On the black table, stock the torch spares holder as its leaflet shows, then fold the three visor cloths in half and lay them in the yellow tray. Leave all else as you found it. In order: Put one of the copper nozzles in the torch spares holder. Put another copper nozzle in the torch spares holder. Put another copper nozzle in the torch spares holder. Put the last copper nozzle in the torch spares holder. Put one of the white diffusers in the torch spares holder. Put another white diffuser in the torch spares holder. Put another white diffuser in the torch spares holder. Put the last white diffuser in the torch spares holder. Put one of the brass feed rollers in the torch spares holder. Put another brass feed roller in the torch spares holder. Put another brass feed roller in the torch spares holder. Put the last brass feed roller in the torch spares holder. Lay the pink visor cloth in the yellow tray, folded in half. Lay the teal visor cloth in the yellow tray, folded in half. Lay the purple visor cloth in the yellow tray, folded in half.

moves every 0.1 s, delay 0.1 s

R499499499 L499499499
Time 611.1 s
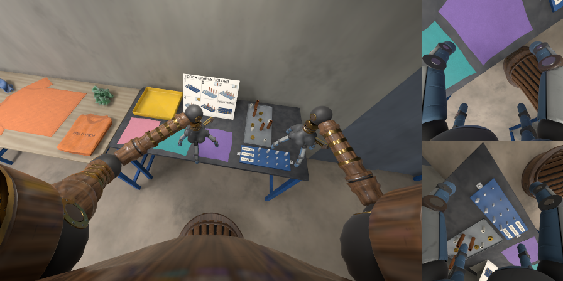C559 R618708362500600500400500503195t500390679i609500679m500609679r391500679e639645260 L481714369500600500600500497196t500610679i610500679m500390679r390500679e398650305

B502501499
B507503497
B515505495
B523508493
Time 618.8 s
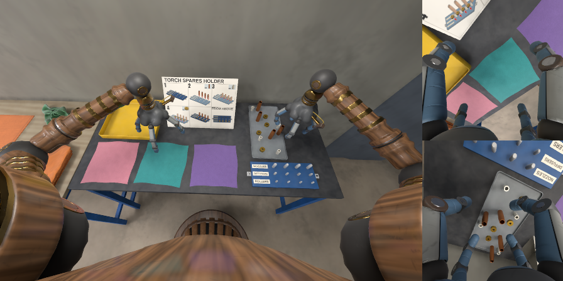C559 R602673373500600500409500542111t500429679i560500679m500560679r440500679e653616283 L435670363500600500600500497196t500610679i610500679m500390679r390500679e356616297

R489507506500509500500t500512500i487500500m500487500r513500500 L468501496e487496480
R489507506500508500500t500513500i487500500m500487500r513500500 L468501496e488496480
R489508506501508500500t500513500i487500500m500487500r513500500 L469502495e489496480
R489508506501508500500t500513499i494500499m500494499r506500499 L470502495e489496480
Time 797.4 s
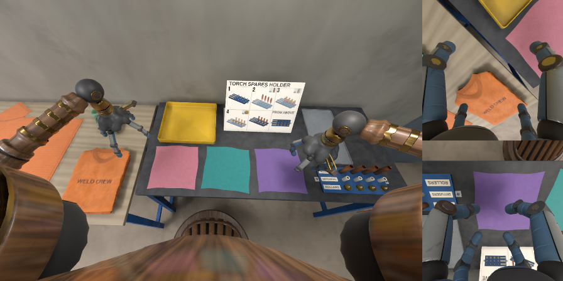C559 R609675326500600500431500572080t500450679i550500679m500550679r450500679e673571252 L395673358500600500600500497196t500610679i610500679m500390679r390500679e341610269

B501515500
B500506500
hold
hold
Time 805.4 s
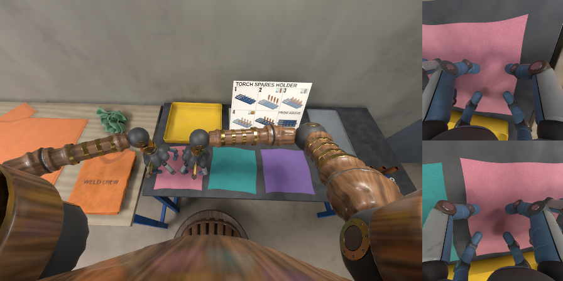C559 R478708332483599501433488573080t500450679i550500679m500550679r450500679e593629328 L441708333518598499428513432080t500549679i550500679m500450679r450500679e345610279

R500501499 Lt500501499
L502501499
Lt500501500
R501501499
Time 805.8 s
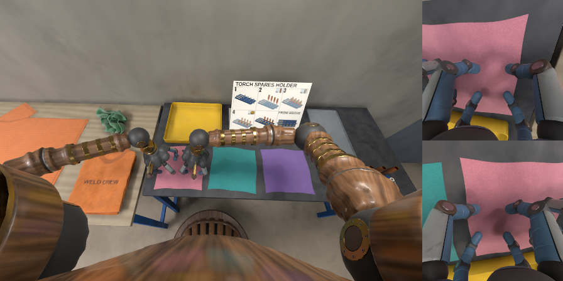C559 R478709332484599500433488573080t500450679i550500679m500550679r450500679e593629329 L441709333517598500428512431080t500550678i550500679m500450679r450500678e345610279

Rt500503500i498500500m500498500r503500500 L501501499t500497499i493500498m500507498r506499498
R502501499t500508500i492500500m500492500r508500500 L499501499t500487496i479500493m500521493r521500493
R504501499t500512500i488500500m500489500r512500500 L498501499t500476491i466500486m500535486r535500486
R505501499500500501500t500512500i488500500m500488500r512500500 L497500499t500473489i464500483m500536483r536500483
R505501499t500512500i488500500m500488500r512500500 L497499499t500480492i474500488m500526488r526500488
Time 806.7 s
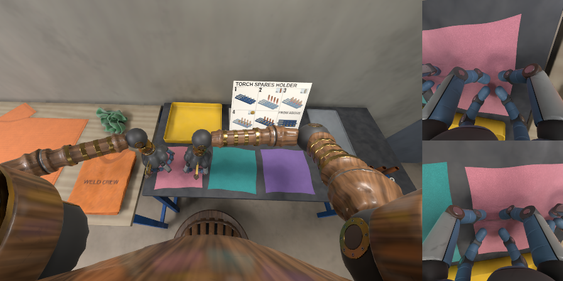C559 R480709332483599500433488573040t500470677i529500676m500529676r471500676e596630328 L439709333518598500428513432042t500534676i527500675m500473675r473500675e344610277

R500499499t500515492i479500488m500479488r521500488 L502500499t500497501
Rt500509496i487501493m500486493r513501493 L503500499t500494498i490500496m500511496r510500496
Rr514501493 Lt500483492i474500486m500527486r525500487
Rt500511494i485502491m500484490r515501491 Lt500475486i463500476m500538476r537500477
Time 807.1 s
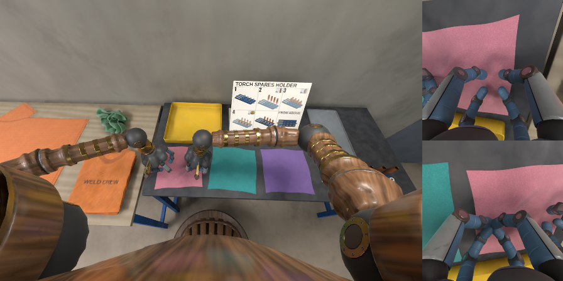C559 R480709332483599500433488573003t500487670i509498667m500510668r491499667e596630327 L439709333518598499428512431034t500528677i525500677m500475677r475500677e344609278

R501499499t500512493i484502490m500483489r516501490 Lt500479487i469500479m500531478r531500479
R501498499t500481508i523501511m500522511r477501511 L502498498t500517508i523499510m500476510r477499510
R499497499t500475508i529501511m500528511r471501511 L503496498t500525509i530498511m500470511r470498511
R498495500t500477506i532501509m500532509r467501509 L504494499t500528508i535499510m500465510r466498510
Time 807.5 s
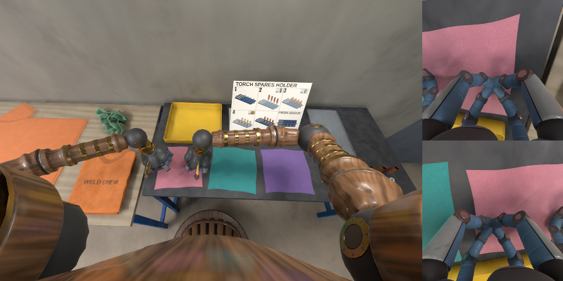C559 R480709332483599500433488573007t500485672i510499669m500511670r490499669e596630327 L439709333518598500428513432007t500516671i510502669m500490670r490502669e344609277

R497494500t500485502 L505493499t500522502i527499504m500474503r474499504
R497493499 L505493499
R498493499m500503500 L505494499r492500500
R498494499t500498500 L504494499
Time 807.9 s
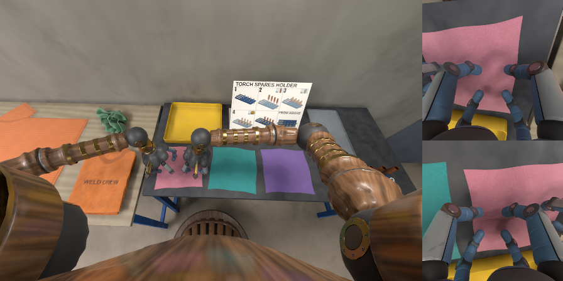C559 R479706333483599500433488573064t500458679i542500678m500542679r458499678e594629328 L441706333518598500428513432077t500549679i548500679m500452679r452500679e344609279

L503496498
hold
hold
hold
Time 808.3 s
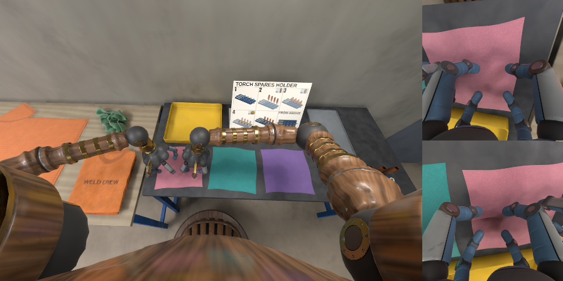C559 R478706333483599500433488573066t500457679i542500678m500543679r457499678e594629329 L442705333518598500428513432080t500550679i550500679m500451679r450500679e344609279

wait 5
R501502500 L501503500
R501505500 L501506500
R501507499 L501506499
R501506499 L500506499
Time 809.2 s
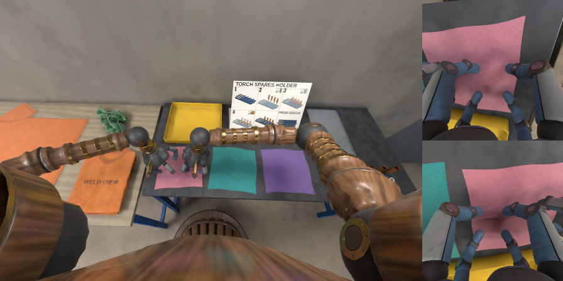C559 R478707333483599500433488573066t500457679i542500678m500543679r457499678e594629328 L442707333518598500428513432080t500550679i550500679m500451679r450500679e345610279

R501503499
hold
hold
hold
R504501499t500505500i496500500m500495500r504501500 L498501500t500495500i494500500m500505500r505500500
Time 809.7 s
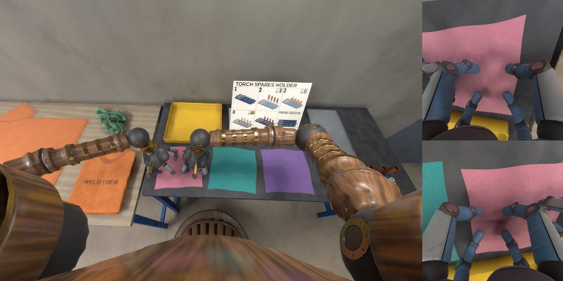C559 R478709333483599500433488573066t500457679i542500678m500543679r457499678e594630328 L442708333518598499428513432080t500550679i550500679m500451679r451500679e345610279

R507503499 L495503500
R508503499t500504500i496500500m500495500r504500500 L494504500t500495500i494500500r505501500
R508504500t500504501i496501501m500495500r504499501 L494505500t500496500i494500499m500505500r505502500
R508505500t500503501i496501500m500495500r503499501 L493506500500501500500t500497500i494500499m500505500r504502500
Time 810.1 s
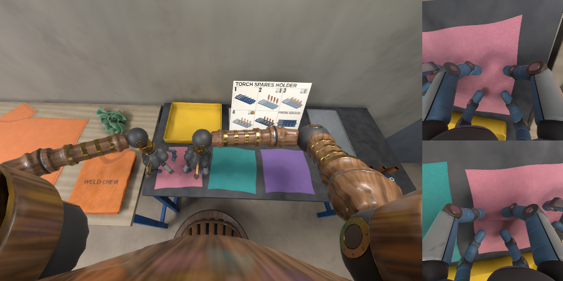C559 R480709333483599500433488573054t500464678i538500679m500538679r462501678e595630327 L439709333518598499428512431068t500543678i544500679m500455679r456497678e344610279

R508506500t500502501i495500500m500495500r503498501 L492507500t500497501i494500500r504503501
R508507500t500502501i494500500m500495500r503497501 L492508500m500505500r503504501
R507508500t500501502m500495500r503496501e506499499 L492509500t500500502i496500500m500505500r502506501
R505507500t500500502i495500500m500495500r502495502 L493509501t500500502i495500500m500505500r502507502
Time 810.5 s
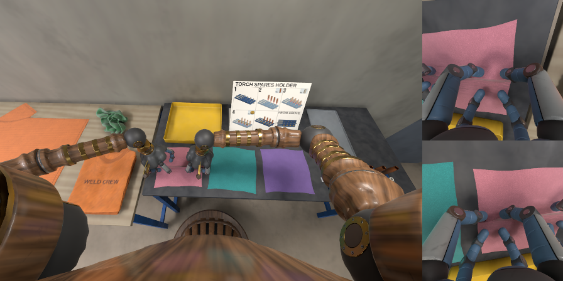C559 R482710333483599500433488573040t500472677i533500679m500532679r469506677e598630327 L437710334517598499428512432054t500534676i538500679m500461679r464493677e343609278

Rt500500503i494500500m500495500r502494502 L493509501t500501503i495500500m500505500r501508502
Rt500500502i494500500m500494500r502494502 Lt500502503i495500500m500505500r501508502
R502507500t500501502i494500500m500494500r503494501 Lt500502503i495500500m500505500r501508502
Rt500502502i494500500m500494500r503494501 Lt500501503i495500500m500505500r501508502
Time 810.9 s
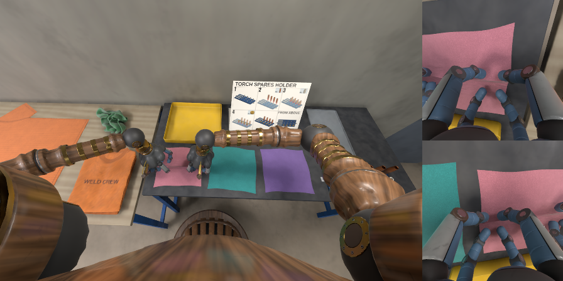C559 R483710334483599500433488573029t500476677i526500679m500525679r474506678e598629328 L435710334517599499428512432042t500529676i532500679m500467679r469492677e343608278

Ri494500500m500494500r504494501 Li495500500m500505500r501508502
Rt500502501i494500499m500494499r503495501 Lt500501503i494500500m500505500r502508502
Rt500503501i494500499m500494499r503496501 Lt500500503i494500500m500505500r502507502
Ri494500500m500494500r504496501 Lt500499502i494500500m500505500r502507502
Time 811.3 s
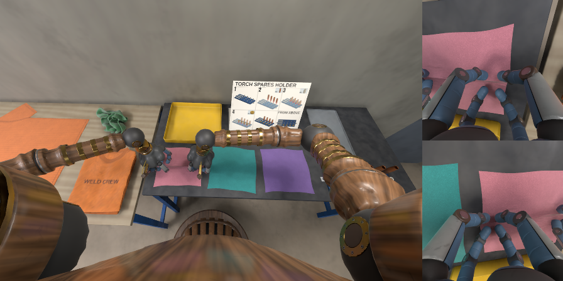C559 R483710333484599500433489573019t500479678i519500679m500518679r479503678e598629328 L435710334517599499428511432034t500527677i525500679m500473679r471493678e343608278

Rt500503501i495500500m500495500r504497501 Lt500499502i494500500m500505500r503507501
Rt500504500i495500500m500495500r505497500 Lt500498502i494500500m500505500r504507501
Rt500505500i494500500m500494500r505498500 Li494500500m500506500
Rt500505500i494500500m500495500r506498500 Lt500498501i494500499m500506500r503505501
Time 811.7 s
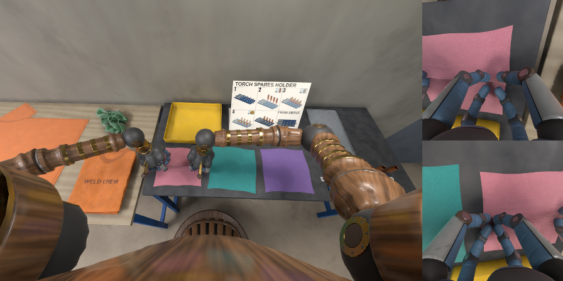C559 R484710333484599499433490573012t500481679i513500680m500512679r484501679e598629328 L434710334516599498428511432026t500524678i519500680m500479679r476495678e342608278

Rt500505500i494500500m500494500r506499500 Lt500497501i493500500m500506500r504505501
Rt500506500i492500500m500492501r502499499 Li494500499m500506499r505505500
Rt500501499i497501498m500491500 Lt500497501i494500500m500506500r499504501
Rt500506497i490501494m500489495r509500496 Lt500497501i493500499m500506499
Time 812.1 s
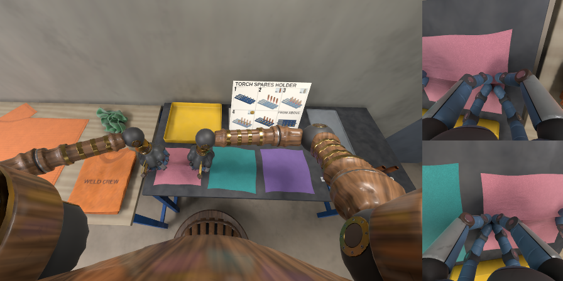C559 R484709333484599500433489573004t500485680i511498682m500508683r485500680e598629328 L434710334516599499428511432016t500520678i513500680m500485680r479496678e343608278

Rt500516491i474502483m500474483r525500486 Lt500497501m500506499
Rt500525484i460503470m500462469r537500474 Lt500497501i491500501m501507499
Rt500529480i456503464m500456462r541500467 L503509501t500497501i491499500m502507499
Rm500456463 Lt500496500m503509500
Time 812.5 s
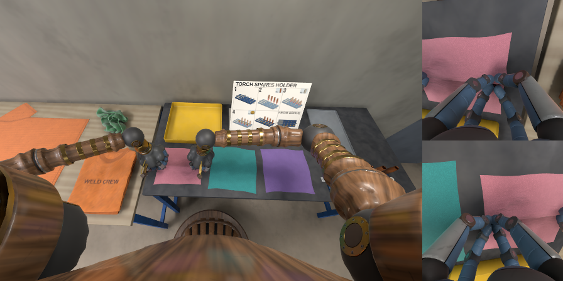C559 R483710334483599501433488573000t500487678i510497680m500506681r489500679e599629328 L434709334516599498428511432010t500517679i508502682m498488681r478498678e343608278

Rt500527481 Lt500495500m502509500
Lt500495500m502509499
Lt500494499
Lt500493499r499501500
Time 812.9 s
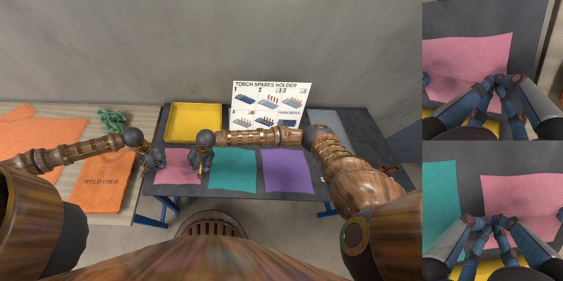C559 R483710334483598501433488573000t500489678i510497680m501506681r490500678e599629328 L434709334516599498428511432004t500515680i508502683m498492683r478499679e343607278

hold
R501506498 Lt500493499m503507497
R501504498 L504508502t500493499i495499498
R501502498 L504505503t500492499
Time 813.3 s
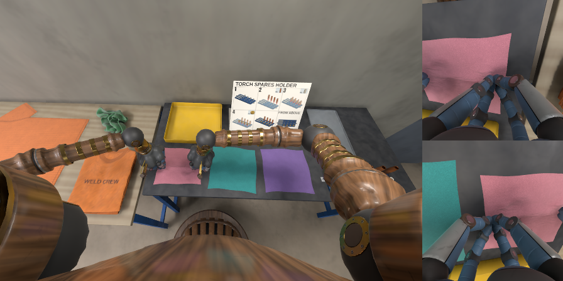C559 R484710334483599501433488573000t500489677i510498680m501506681r490500678e599629328 L434709334516599498428510432001t500513681i509500683m496492683r477500679e343607278

R500500498 L505504503t500491498
R500497499i456502464r537502470 L504502501t500489498i493501497m504505498r501500500
R501494499 L503499500t500485491i477501488m505521489r515500493
R501492498 L503495499t500475482i459502474m505538475r530500482
